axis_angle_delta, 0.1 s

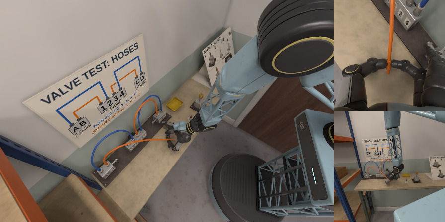R 720 56 26, 60 17 -78, 47 -86 17, 5, tips 0 -16 157, 30 103 173, 0 12 159, -30 102 173. Camera 624 401 831, 16 -55 -82, -96 -30 1

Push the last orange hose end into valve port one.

position: 0.3 0.2 1.2; rotation: 0.58 -0.82 0.00 8.8; gripper: 0.0; thumb: 0.0 1.7 -1.1; index: 0.0 -0.4 0.2; middle: 0.0 -2.6 -1.8; ring: 0.0 -0.6 0.2
